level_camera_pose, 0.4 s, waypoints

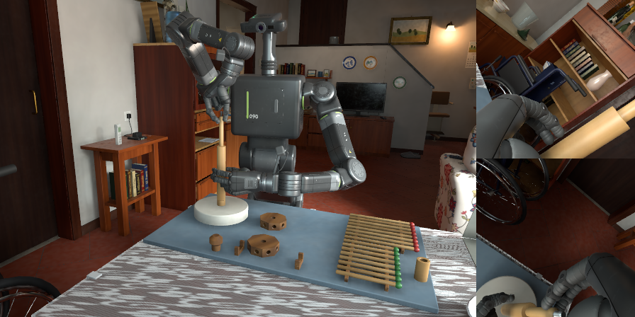R -51 139 1056, 23 97 -11, -89 26 39, 7, tips 14 35 124, 24 55 125, 6 59 125, -10 43 56, -22 42 51. L -48 308 1052, -67 -1 75, 75 0 67, 41, tips 15 -19 124, 23 -75 125, 6 -74 125, -10 -40 66, -22 -40 59. Base. Camera 476, 0 24 97, 100 -1 0
R487535514523597489411526539007t500500500i500500500m500500500r500500500l500500500 L488577513433499575575500567041t500500500i500500500m500500500r500500500l500500500 B500500500

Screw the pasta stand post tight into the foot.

R487535514524597490411526538012t500497500i500503500m501502500r501499501l501499501 L488577513433500575575500567027t500493500i500507500m500509500 B500499500
